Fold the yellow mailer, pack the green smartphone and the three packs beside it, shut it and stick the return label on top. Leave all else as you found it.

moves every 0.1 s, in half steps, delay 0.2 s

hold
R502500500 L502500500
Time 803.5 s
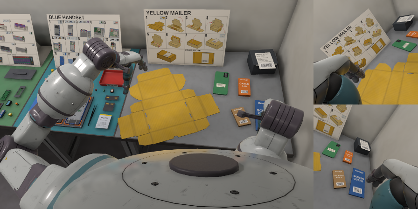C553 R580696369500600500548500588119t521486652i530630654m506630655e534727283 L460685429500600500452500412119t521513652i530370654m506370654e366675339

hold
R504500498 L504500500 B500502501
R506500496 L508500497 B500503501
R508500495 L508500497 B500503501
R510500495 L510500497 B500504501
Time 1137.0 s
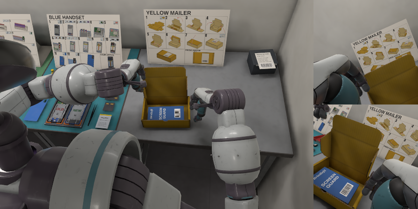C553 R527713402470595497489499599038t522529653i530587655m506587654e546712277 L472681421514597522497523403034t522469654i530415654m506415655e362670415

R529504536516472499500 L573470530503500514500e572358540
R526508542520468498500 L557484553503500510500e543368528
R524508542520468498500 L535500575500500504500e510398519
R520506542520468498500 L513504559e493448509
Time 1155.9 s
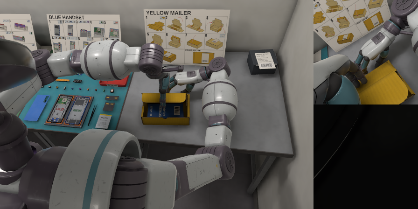C553 R501735447450587502413450504039t521528653i530588655m506588654e533708342 L489702417497594466493465406081t522492653i530392654m506389654e374654421

L500508498
L500508498496500500500t499492500i500506500m500505500
L500510498
hold
L500510498
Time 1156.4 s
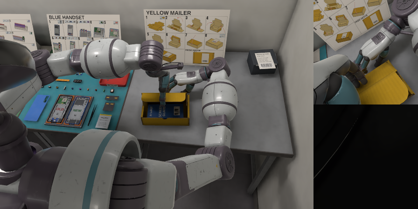C553 R501735447450587502413450504039t521528653i530588655m506588654e533708342 L489702417497593464493464407082t522493653i530393654m506389654e374655421

L500512500t500490500i500504500m500503500
L500512500
L500512500
L500512500
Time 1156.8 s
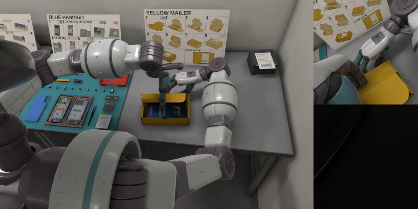C553 R501735447450587502413450504039t521528653i530588655m506588654e533708342 L489703417497593464493464407083t522495653i530394654m506390654e374655421

L500512500
hold
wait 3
L500504498494500501500t500493500i500502500m500501500
L499498494t500499500i500501500m500501500
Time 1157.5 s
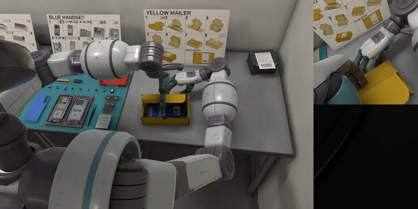C553 R501735447450587502413450504039t521528653i530588655m506588654e533708342 L489703417497593465493465407083t522496653i530394654m506390654e374655421

L499492492492500501500t500501500i500501500m500501500e500488504
L501484490t500502500i500501500m500501500e501474508
L501480490496500500500t500502500i500499500m500499500e501470508
L499480486t500502500m500498500e501472506
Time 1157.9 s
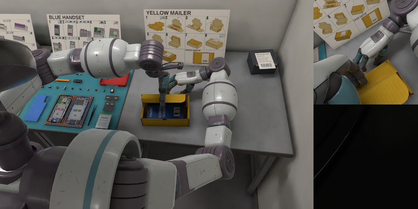C553 R501735447450587502413450504039t521528653i530588655m506588654e533708342 L489701416497592462493462408084t522496653i530393654m506390654e374652422

L499480486496500500500t500505500i500495500m500495500e501480506
L499480488t500503500i500492500
L499488492t500501500
Lt500499501i500496501m500499501
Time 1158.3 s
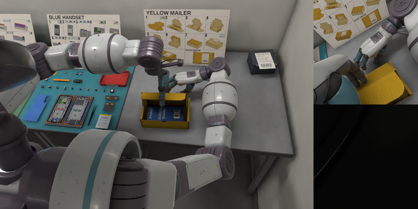C553 R501735447450587502413450504039t521528653i530588655m506588654e533709342 L488697413497592460493460409094t522500653i530386654m506385654e374648423

Lt500498500i500501500
Li500503500
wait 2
L500504500t499500500
Li500501501
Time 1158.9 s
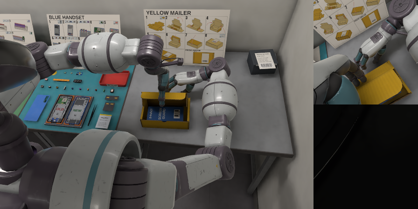C553 R501735447450587502413450504039t521528653i530588655m506588654e533709342 L488696413497592460493460409093t522498653i530385654m506384655e374648423

hold
hold
Lm500501500
hold
L500504500t500495500i500499500m500503500
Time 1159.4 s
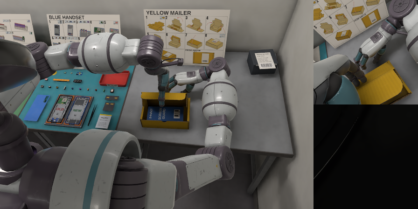C553 R501735447450587502413450504039t521528653i530588655m506588654e533709342 L489696413497592460493460409093t521498653i530386655m506384655e374648423

L500506500t500493500m500507500
L500510498m501500500
L500510498t500494500i500499500m500499500
L500510498i500502500m500501500
L500508500502500500500t500495500i500503500
